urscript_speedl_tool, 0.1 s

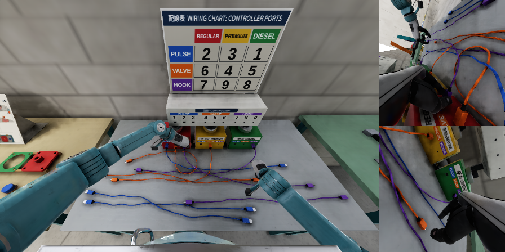R 337 600 252, 42 91 0, 0 0 100, 16, tips 15 25 125, 15 69 125, 6 44 74. L -30 600 424, 10 92 39, -97 0 25, 0, tips 20 -37 124, 16 -60 126, 7 -45 62. Base. Head 0 46. Camera 663, 0 72 70, 100 0 0

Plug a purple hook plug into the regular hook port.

speedl(in_tool([0.000, 0.000, 0.000, 0.00, 0.00, 0.00]), a=5) # right
rq_move(214) # right
set_thumb([0.000, 0.000, 0.000]) # right
set_index([0.000, 0.000, 0.000]) # right
set_middle([0.000, 0.000, 0.000]) # right
speedl(in_tool([-0.010, 0.007, 0.004, 0.08, 0.01, 0.14]), a=5) # left
rq_move(255) # left
set_thumb([-0.013, 0.002, 0.001]) # left
set_index([0.000, 0.000, 0.000]) # left
set_middle([0.000, 0.000, 0.000]) # left
set_base([0.000, 0.000, 0.00])
set_head([0.00, 0.00])
